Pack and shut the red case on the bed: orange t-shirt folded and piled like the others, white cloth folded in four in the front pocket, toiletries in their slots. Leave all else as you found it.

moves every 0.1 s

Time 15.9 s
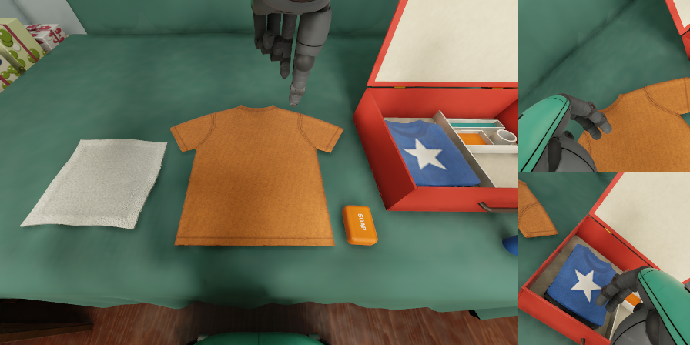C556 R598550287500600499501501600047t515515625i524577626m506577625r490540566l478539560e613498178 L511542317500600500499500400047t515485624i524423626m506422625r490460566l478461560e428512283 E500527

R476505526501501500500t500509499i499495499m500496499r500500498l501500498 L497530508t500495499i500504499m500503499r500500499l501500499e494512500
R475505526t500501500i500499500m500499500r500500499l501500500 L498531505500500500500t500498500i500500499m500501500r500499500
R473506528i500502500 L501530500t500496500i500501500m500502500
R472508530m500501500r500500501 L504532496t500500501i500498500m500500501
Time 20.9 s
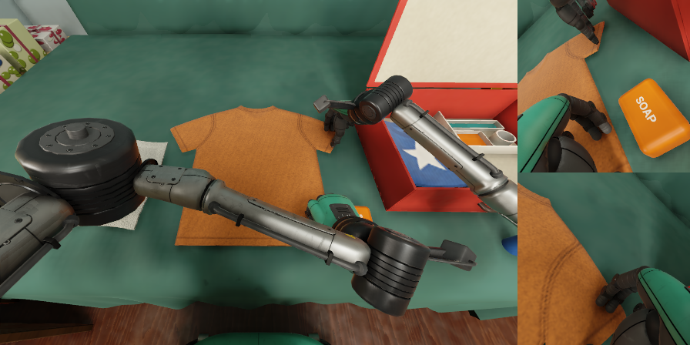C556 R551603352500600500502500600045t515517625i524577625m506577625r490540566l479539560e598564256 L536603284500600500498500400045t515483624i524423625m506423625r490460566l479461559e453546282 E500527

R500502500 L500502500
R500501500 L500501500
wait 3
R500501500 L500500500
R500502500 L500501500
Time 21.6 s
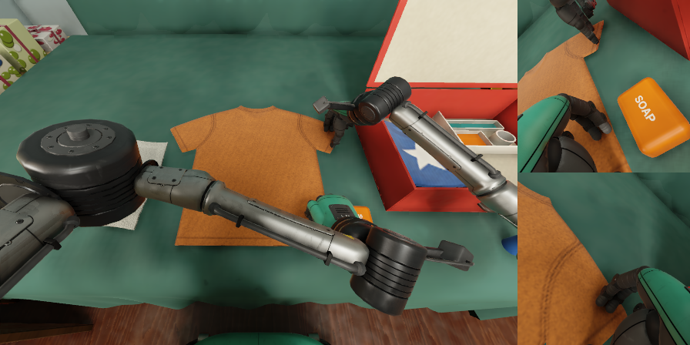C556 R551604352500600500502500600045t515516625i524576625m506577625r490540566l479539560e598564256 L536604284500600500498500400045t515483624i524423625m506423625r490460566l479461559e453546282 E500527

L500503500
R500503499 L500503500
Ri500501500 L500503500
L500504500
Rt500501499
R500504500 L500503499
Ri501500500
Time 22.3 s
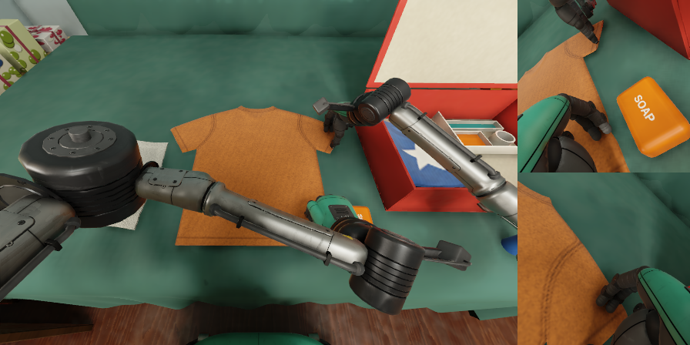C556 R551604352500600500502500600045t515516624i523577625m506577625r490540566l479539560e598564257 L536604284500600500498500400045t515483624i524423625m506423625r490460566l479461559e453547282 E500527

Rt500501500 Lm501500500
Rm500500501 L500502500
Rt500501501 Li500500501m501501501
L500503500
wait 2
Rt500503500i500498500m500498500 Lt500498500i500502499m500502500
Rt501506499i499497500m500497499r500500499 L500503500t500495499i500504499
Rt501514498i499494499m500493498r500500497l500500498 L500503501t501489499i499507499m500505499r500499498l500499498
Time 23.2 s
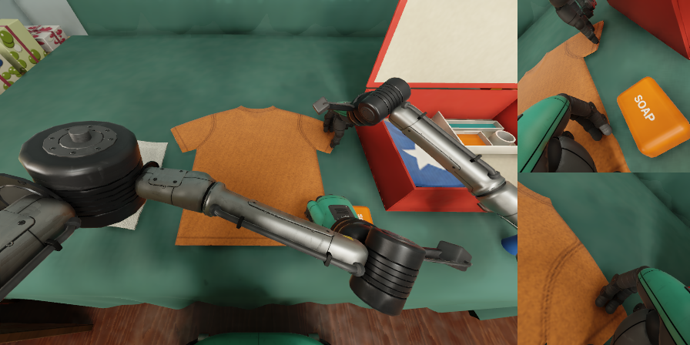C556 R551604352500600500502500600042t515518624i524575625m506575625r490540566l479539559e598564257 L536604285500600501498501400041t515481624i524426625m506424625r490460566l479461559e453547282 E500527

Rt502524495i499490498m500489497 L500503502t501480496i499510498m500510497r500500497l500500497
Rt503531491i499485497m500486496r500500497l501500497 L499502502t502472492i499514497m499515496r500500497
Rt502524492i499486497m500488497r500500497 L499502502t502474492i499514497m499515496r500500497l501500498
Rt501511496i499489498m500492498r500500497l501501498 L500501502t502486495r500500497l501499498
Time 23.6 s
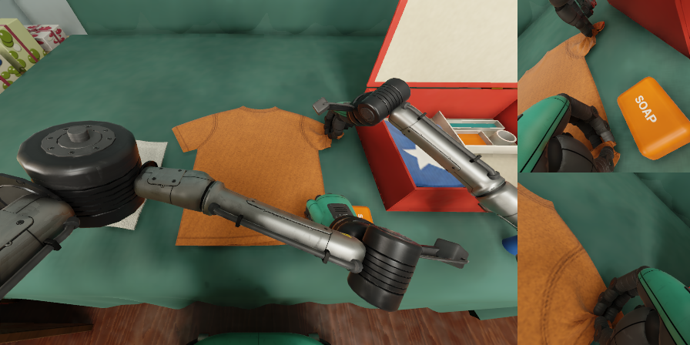C556 R550604352500600500502500600000t517547617i523562623m506560621r490540562l479539556e598564256 L536605285500600500498500400000t517455618i523439623m506439621r490460562l479461556e452547282 E500527

Rt500500502i499495500m500496501r500500497l500500498 L500501502t500497500m500505500r500500497l501499498
R501502499t499497503i500497500m500498501r500500497l500500498 L500502501t500501502i500505500m500502501r500500497l500500498
R501503499t499495503i500498500m500499501l500500498 L500503502t499503502i500504500m500501501r500500497l500500498
R501504499t499495503i500498501m500499501r500501497l500501498 Lt499503502m500501501l500500498
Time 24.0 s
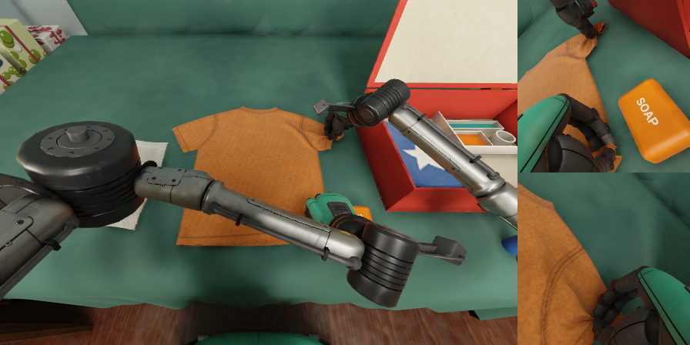C556 R551604352500600501502499600001t516543620i523560623m506558623r490540559l479540553e598564256 L536605286501600500498500400001t516458620i523442623m506441622r491460559l479460553e452547282 E500527

Rt499494502i500499501m500500501l500501498 L500503502t499503502i500501501r499499498l500499498
Rt499497502i500498501
R500505499t500500501i500498500m500499500r500502499l500501499 L499503502t500497500i500502500m500501500l500499499
Rt500503500i500497500m500498500 Lt501494499i500503500m500503500r500498499l500499500
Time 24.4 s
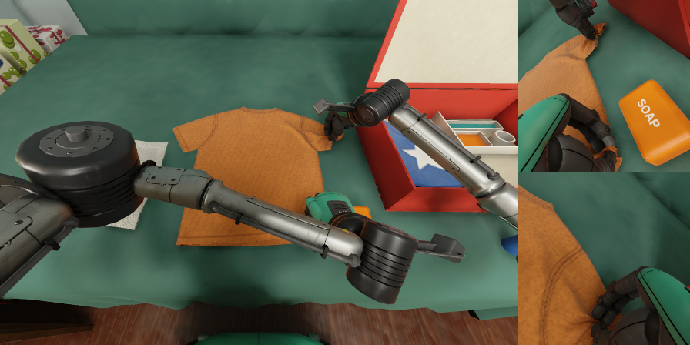C556 R551604352500600501502499600003t516540622i523559625m506558623r490542557l478541552e598564256 L536605287501600500498500400001t516460622i523444624m506442623r490459557l479459551e452547282 E500527

Rt501509496i499493498m499494498 L499503503t501489496i500506498m500505498
Rt501512495i499491498m499493498 Lt501485494i499508497m500507497
R501505499t502515494i499490497m499492497 L500503503t502481491i498510496m500509496
Rt502517492i498488495m500491496 L500503504t502478490i498512496m500510496
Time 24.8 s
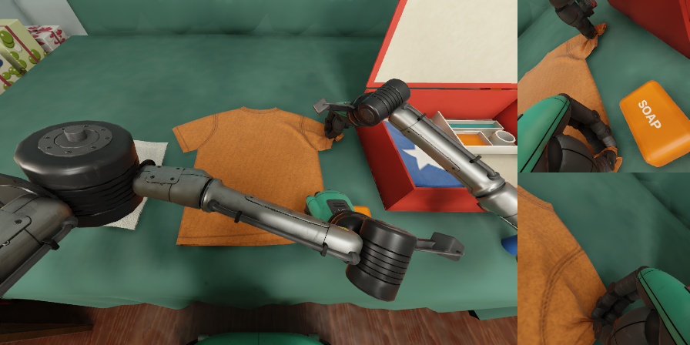C556 R551604352500600501502499600000t517546621i523557625m505554623r490542557l478542551e598564256 L536605287500600500498500400000t516459622i523445624m506444623r490458557l478459552e452547282 E500527

Rt502521490i498485494m500489495r499501499 Lt503475488i498513495m499511495r500499499l500500499
R500505499t502521488m500488494 L499503504t503474487i498514494m499512494
Rt502520489i498486495 Lt503472487i497515494m499512494
Rt502521488m498487493 Lt503472486m499512494
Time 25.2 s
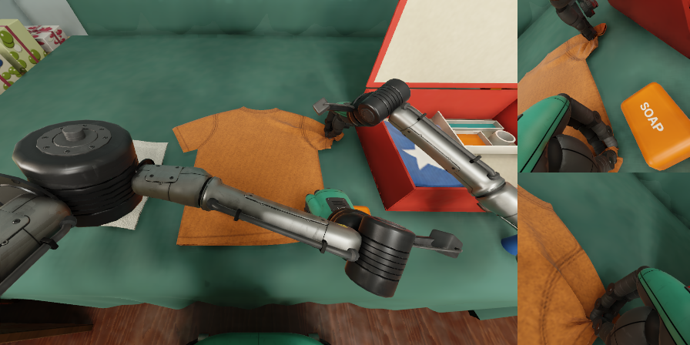C556 R551604352500600501502499600000t518548620i524554624m508553623r490543556l478542551e598564257 L536604288501600500498500400000t516459622i523445625m506446623r490457556l478459551e451547282 E500527

Rt501522488i496486494m497487494
L499503502t503471486i497516493m499513494
Ri496485494
Rt501524487
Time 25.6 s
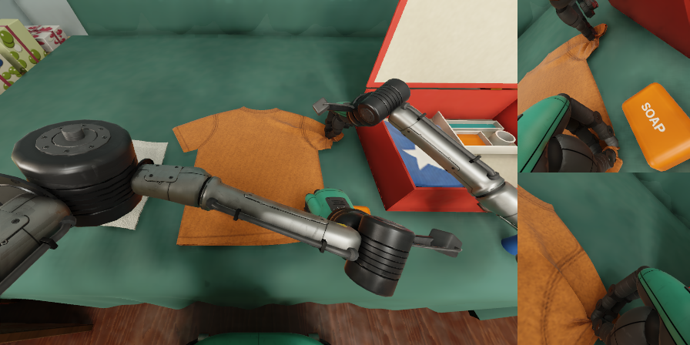C556 R550604352500600501502499600000t518547621i522554625m508551623r490543556l478542551e598564257 L536604288501600500498500400000t516458622i525445625m503448623r490457556l478459551e451547283 E500527

Ri498484493m497488493 L500503501m502511494
Li495517493
Rt502525487m498488493
R500504499i494487494
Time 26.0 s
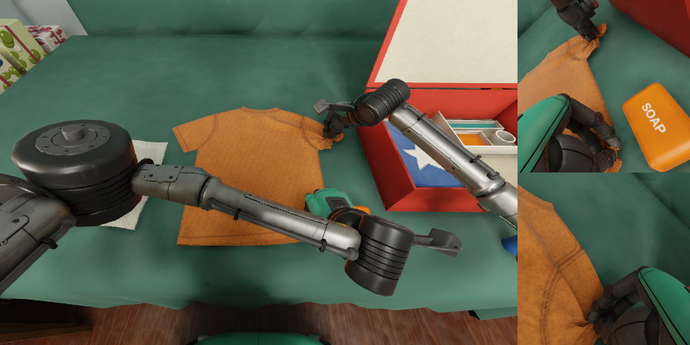C556 R551604352500600501502499600000t517548621i527551624m506550623r490543556l478542551e598564256 L535604288500600500498500400000t516457622i528447625m504448623r490457556l478459551e451546282 E500527

Rm500488493 Lt503472485m501512494
Rt502524486
hold
R501502500i495486493 L500501500
R499497500499500499500 L499498500
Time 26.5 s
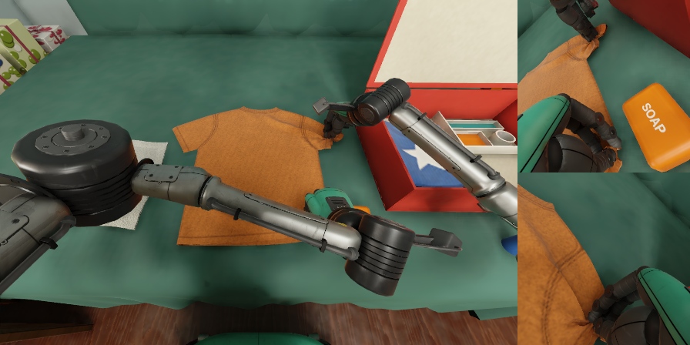C556 R550604352500600500502500600000t517549621i527551624m507550623r490543556l478542551e598564256 L535604288500600500498500400000t516457622i528448625m504449623r490457556l478459551e451546282 E500527

R496492500499500498500i494486494 L497496500500500499500
R493486500499500497500i493488494 L496493499500500497500t503471485m501512493
R492483500 L495491499500500497500
R490483500500500497500i495485493 L495491499500500498500
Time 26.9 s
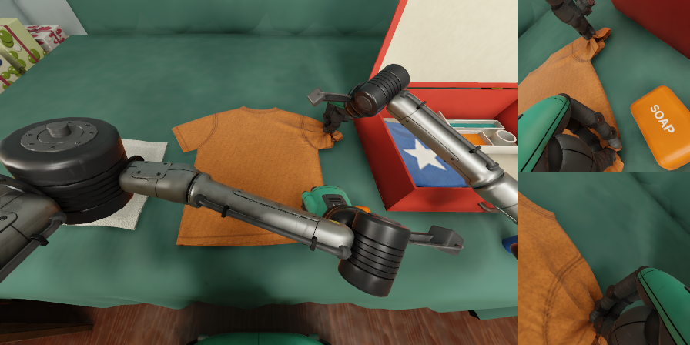C556 R548599352503600499502501600000t517549621i524553625m506550623r490543556l478542551e596563259 L534601288503600500498500400000t516456622i528448625m504449623r490457556l478459551e448546283 E500527

R489485500500500497500 L494491500499500498500m501513493
R488484500500500497500 L493491500499500497500
R486484500499500497500i498482492 L492491500500500497500
R483484500500500497500 L492492499500500497500t503471484i491516493
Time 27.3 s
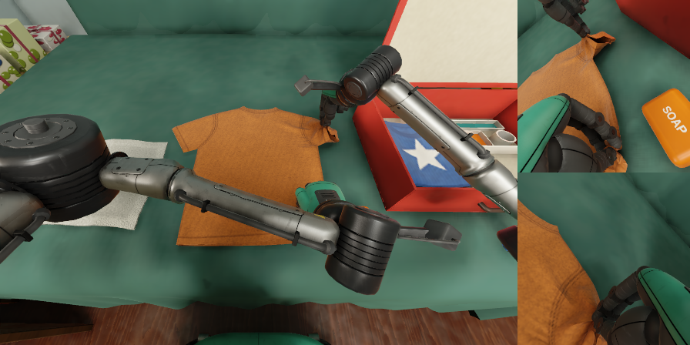C556 R542591352508600499502501600000t517549621i520556626m506550623r490543556l478542551e593561263 L531597288507600500498500400000t517456623i529448625m508448624r490457556l478459551e444545283 E500527

R482485500500500496500 L491492499500500496500
R481486500500500496500i500481491 L490493500500500496500
R480487500500500497500 L489493499500500497500m496514492
R479489500500500497500 L488494499500500497500e484496500
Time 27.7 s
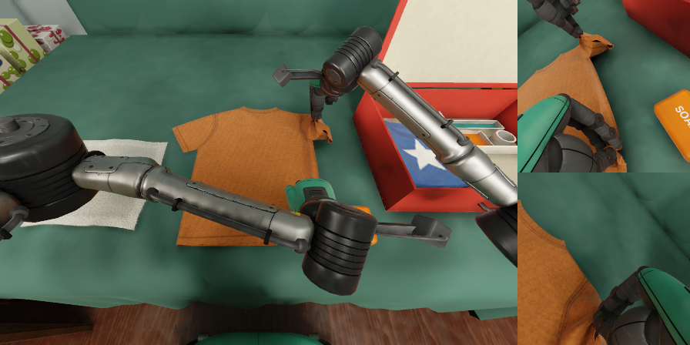C556 R535586352513599499502500600000t517549621i518556626m506550623r490543556l478542551e587560268 L527594288513599499498500400000t517456623i528448625m508448624r490457556l478459551e437545283 E500527

R478491500500500497500 L488495500500500497500e483496500
R477493500499500496500 L488496500500500497500e483497498
R477494500500500496500 L488497499500500497500
R478495500500500497500 L488497499500500497500
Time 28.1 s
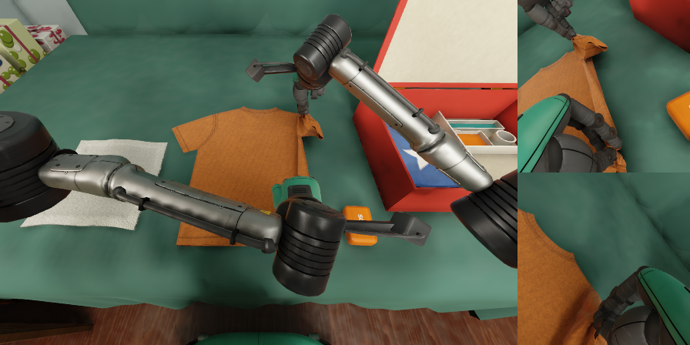C556 R525583352518598499502501600000t517549621i518556626m506550623r490543556l478542551e579558273 L522593288517599500498500400000t517456623i528448625m508448624r490457556l478459551e430543282 E500527

R479498500500500497500 L489499499499500497500
R480499500500500497500 L490500500499500497500
R481501500500500497500 L490500500500500497500
R482501500500500498500e486496507 L490500500500500497500
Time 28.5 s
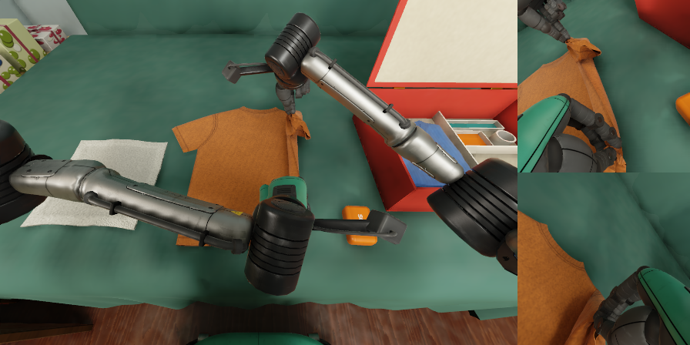C556 R517582352522597499502501600000t516549621i518556626m506550623r490543556l478542551e571557276 L518592288522598499498500400000t517456623i528448625m508448624r490457556l478459551e423544280 E500527

R483502500500500498500e487496506 L491501500500500498500
R485503500500500498500 L492501500500500498500
R489503500 L494501500
R494501499 L497501499500500499500
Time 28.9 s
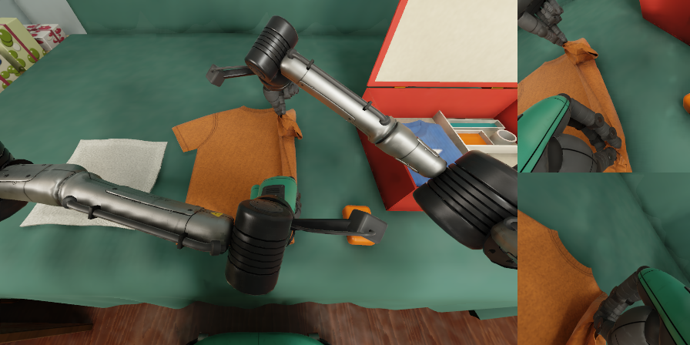C556 R512583352525597499502501600000t516549621i518556626m506550623r490543556l478542551e566555278 L515593288524597499498500400000t517456623i528448625m508448624r490457556l478459551e418544278 E500527

hold
hold
hold
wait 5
R495502500500500499500 L498500500500500499500
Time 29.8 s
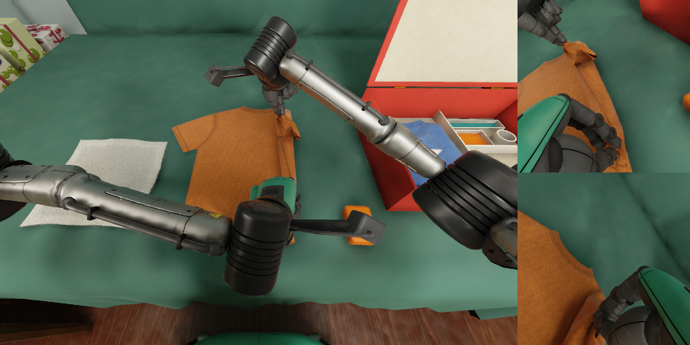C556 R511583352525597499502501600000t516549621i518556626m506550623r490543556l478542551e566555278 L515593288524597499498500400000t517456623i528448625m508448624r490457556l478459551e418544278 E500527

R490505501500500498500 L495501499
R485506501501500498500 L493502499500500498500e491498496
R484507500501500498500 L494503499500500497500
R484508500501500497500 L493503499500500497500
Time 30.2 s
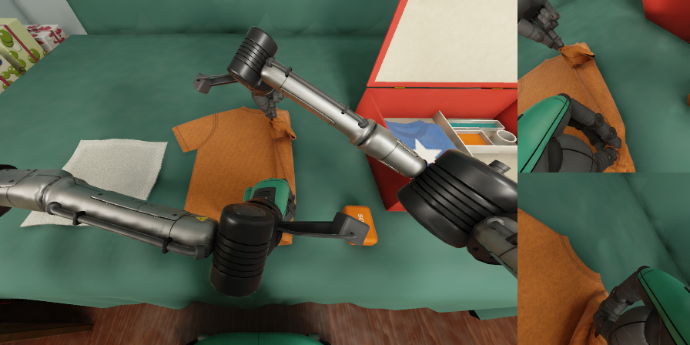C556 R505586352528596499502500600000t516549621i518556626m506550623r490543556l478542551e561555279 L512594287528596499498500400000t517456623i528448625m508448624r490457556l478459551e414544277 E500527

R483510501500500497500 L493504498500500497500
R483511501500500497500 L492504499500499497500
R484511500501500497500 L492505499500500497500
R485511500501500497500 L492505499500500497500
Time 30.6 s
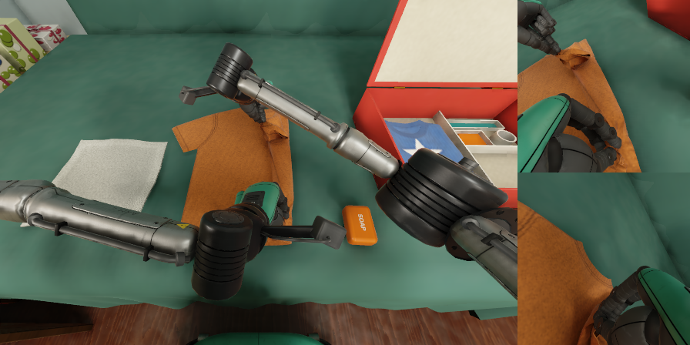C556 R499591353532595500502500600000t516549621i518556626m506550623r490543556l478542551e553555279 L509596287532595499498500400000t517456623i528448625m508448624r490457556l478459551e409545274 E500527

R485512500500500497500 L493506499500500497500
R486513501500500497500 L493506499500500497500
R487513501500500497500 L493506498500500497500
R488512500500500498500e486494501 L493506499500500497500
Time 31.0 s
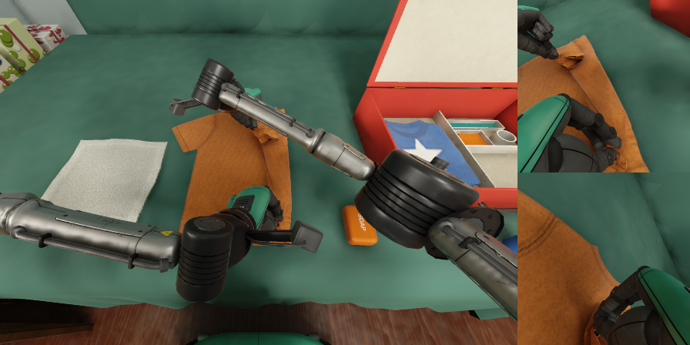C556 R493597353536593499502500600000t516549621i518556626m506550623r490543556l478542551e545555278 L506598286536593499498500400000t517456623i528448625m508448624r490457556l478459551e404546270 E500527

R489511500500500498500e489491502 L494507499500500497500
R492510500500500498500e490492502 L495506499
R493509500500500498500e490495501 L496505499500500498500
R496505500e494497500 L498503499
